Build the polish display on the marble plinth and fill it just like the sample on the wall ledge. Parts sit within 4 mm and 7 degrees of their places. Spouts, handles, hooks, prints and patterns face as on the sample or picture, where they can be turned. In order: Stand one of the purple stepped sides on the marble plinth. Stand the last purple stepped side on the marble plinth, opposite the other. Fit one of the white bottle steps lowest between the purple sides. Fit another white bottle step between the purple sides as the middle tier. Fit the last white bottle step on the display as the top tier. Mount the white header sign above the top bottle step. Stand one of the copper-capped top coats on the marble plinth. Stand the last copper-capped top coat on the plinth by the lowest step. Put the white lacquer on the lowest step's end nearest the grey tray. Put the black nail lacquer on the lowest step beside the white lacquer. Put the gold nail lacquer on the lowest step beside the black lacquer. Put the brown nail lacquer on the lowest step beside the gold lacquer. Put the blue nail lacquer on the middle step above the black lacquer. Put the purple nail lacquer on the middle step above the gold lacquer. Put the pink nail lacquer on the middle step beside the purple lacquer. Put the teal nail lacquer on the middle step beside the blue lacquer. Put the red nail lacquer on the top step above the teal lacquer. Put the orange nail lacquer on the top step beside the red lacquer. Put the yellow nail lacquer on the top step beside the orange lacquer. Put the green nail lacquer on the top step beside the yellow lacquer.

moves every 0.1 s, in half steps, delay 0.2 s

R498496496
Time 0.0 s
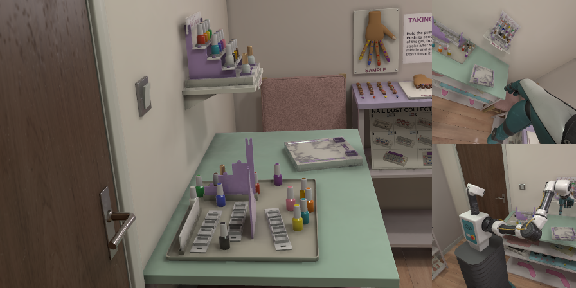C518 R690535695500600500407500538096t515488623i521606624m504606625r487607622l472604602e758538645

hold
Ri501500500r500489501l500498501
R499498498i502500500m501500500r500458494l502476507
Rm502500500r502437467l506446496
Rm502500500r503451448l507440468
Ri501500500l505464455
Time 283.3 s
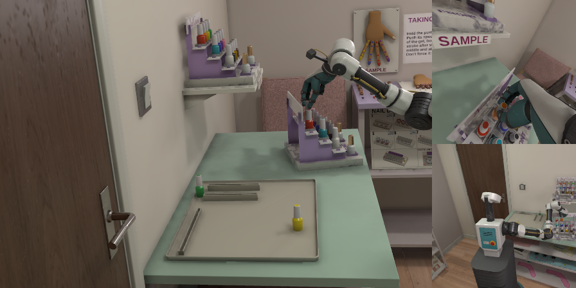C518 R571612707471595491469499595010t515534624i523559625m506560626r490543556l478542551e656615667

hold
hold
R499496498
R496498497502500499500
R492502497503500496500
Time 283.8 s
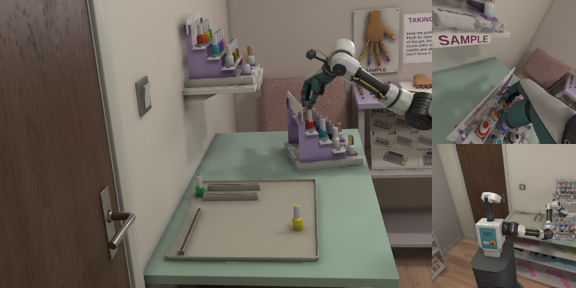C518 R571612707471595491469500595010t514534624i523559625m506560626r490543556l478542551e656615666

R491502496504500495500
R493504495503500496500
R497504495
R501508497
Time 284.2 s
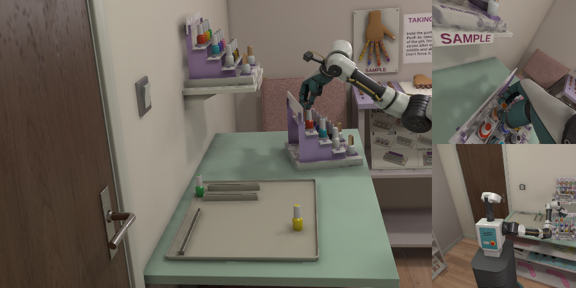C518 R569614707473596493469498595010t514534624i523559625m506560626r490543556l478542551e651616663

R502508499
R504508498
R503506496
hold
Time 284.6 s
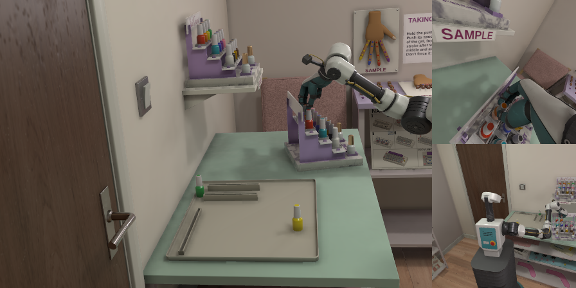C518 R569616707473596493469499595010t514534624i523559625m506560626r490543556l478542551e652617663

hold
hold
R502496499
hold
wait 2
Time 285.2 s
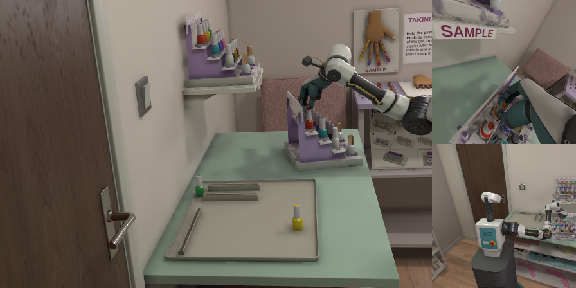C518 R569617707473596493469499595010t514534624i523559625m506560626r490543556l478542551e653617663

Rt500507498i500498500m500495498
Rt500501500i500499500m500499500
Rt500498500i500502500m500502500
Rt500496500i500504500m500504500
Rt500495500i500506500m500506500r500499502l500499501
Rm500504500r500500504l500498504
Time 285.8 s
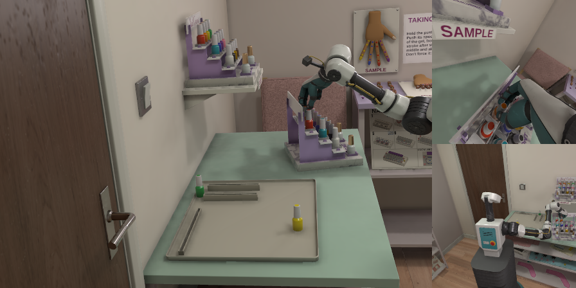C518 R569617707473596493469499595015t515532625i524562625m506563626r490543556l478542551e653617663

Ri500502500r500499503l500499503
Rr500499506l501499505
R503488496
R503472496r500499505l501499504
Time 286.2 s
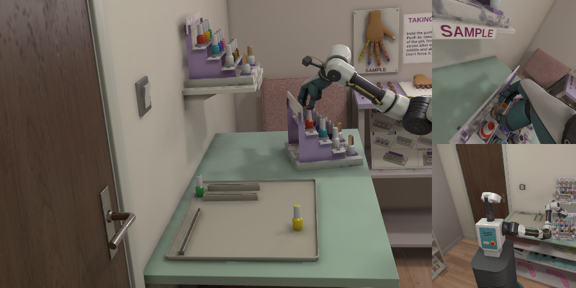C518 R569617707473596493469499595023t514528625i524566625m506566626r490541561l478540555e653617663

R503452489r500500502
R508440477500496500500r500500502
R514438459500490500500l500500501
R519446438501484502500
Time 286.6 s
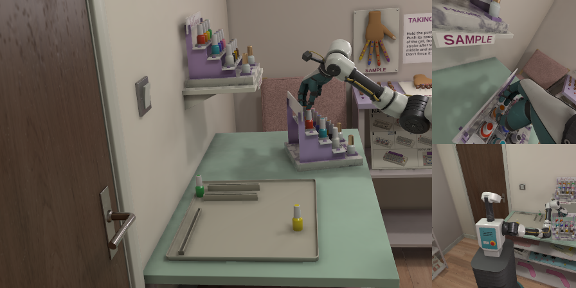C518 R570610705473596492468499595023t514528625i524566625m506566626r490541565l479539559e649615662

R521462416501478502500
R517480399500472500500
R508496387498466501500
R497510384498462501500
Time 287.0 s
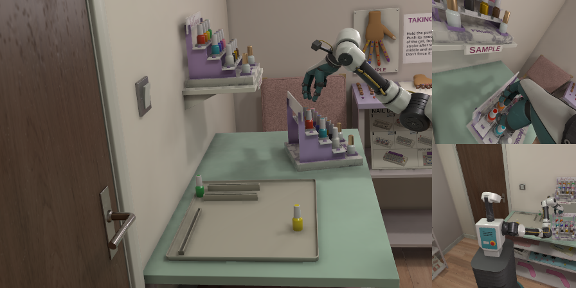C518 R573602688474596489453498588023t514528625i524566625m506566626r490541566l478539560e652615664

R489522386498460501500
R483528387496460502500
R479530387496460502500
R475532389498460501500
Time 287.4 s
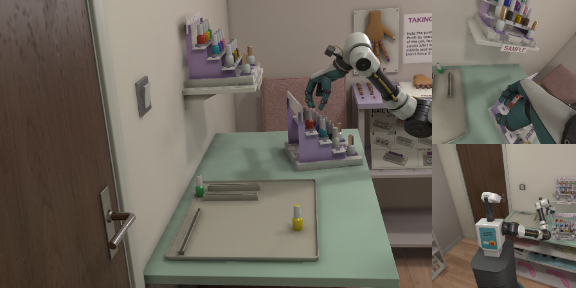C518 R572606668477596482434498575023t514528625i524566625m506566626r490541566l478539560e653622661

R471532389498460501500
R470532392498460501500
R470530392498460501500
R468528392498460501500
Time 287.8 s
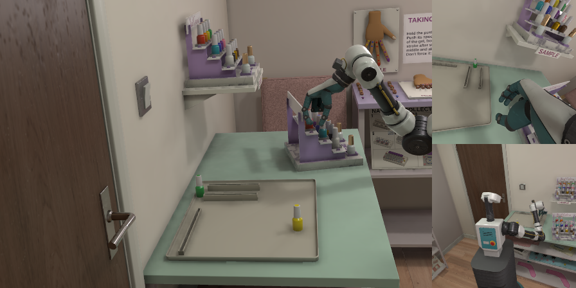C518 R566613646482595476416498555023t514528625i524566625m506566626r490541566l478539560e645631646

R465526392498460501500
R463526391498462501500
R461524392498462501500
R461524392497462499500
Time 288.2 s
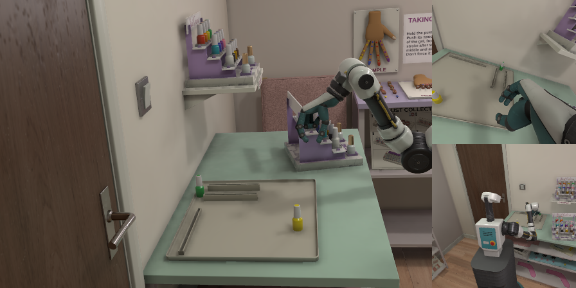C518 R560619625489595470405498530023t514528625i524566625m506566626r490541566l478539560e638637626

R459522393497462499500
R459524393500462500500
R460524394500462500500
R460530394498462501500
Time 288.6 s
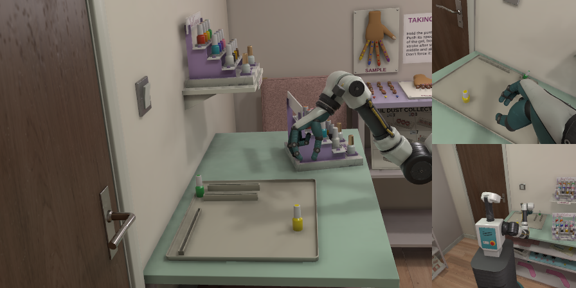C518 R552625604498595468400499505023t514528625i524566625m506566626r490541566l478539560e632636608

R460536399497464499500
R464544406497466499500
R471542423497470499500
R480540445498478501500
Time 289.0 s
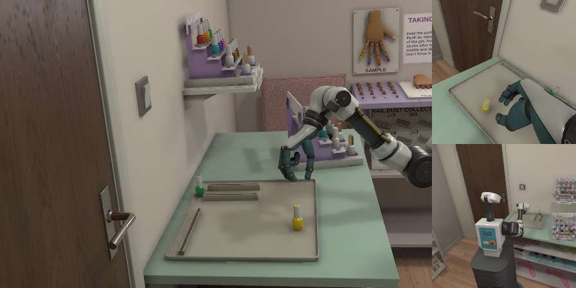C518 R544632584507594467402500479023t514528625i524566625m506566626r490541566l478539560e628633595

R489528467500488500500
R498518483
R501508493
hold
